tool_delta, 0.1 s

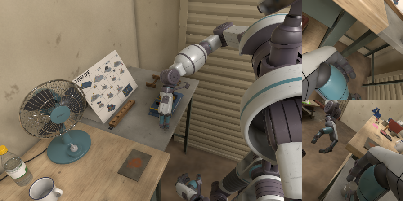R 54 782 789, -1 100 -4, -34 -4 -94, 21, tips 21 36 153, 34 76 155, 9 78 155. L 167 917 546, 47 39 79, 84 -49 -25, 40, tips 21 -27 153, 30 -88 155, 6 -88 154. Base. Camera 1695, -2 62 78, 100 4 0

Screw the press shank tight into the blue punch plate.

R500500500500500500483t501513496i499495498m499495497 L500500500t499500500 B500500500
